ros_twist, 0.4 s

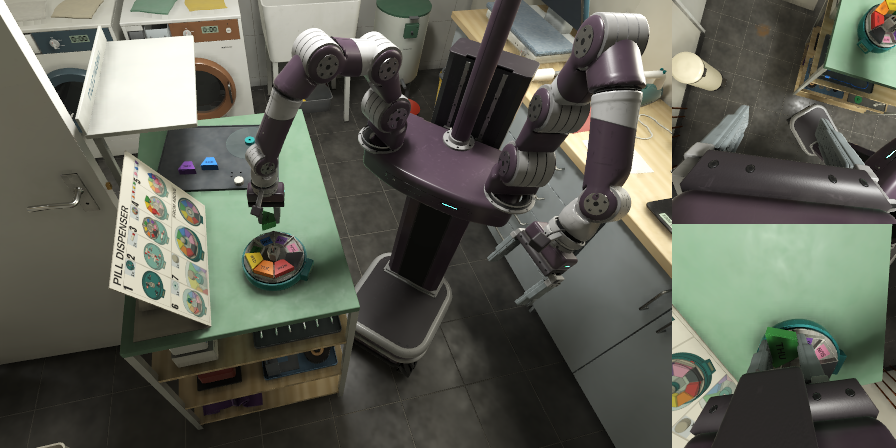R 381 -356 104, 1 -1 -100, -58 81 -1, 37. L 350 259 308, 33 -28 -90, -64 -77 1, 94. Base. Camera 912 165 1009, -54 -30 -79, -54 84 4

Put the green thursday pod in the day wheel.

right_twist: {linear: {x: 0.154, y: 0.019, z: -0.005}, angular: {x: 0.00, y: 0.01, z: -0.65}}
right_gripper: {position: 0.027}
left_twist: {linear: {x: 0.001, y: 0.000, z: 0.000}, angular: {x: 0.00, y: 0.00, z: 0.00}}
left_gripper: {position: 0.094}
cmd_vel: {linear: {x: 0.000, y: 0.000}, angular: {z: 0.000}}
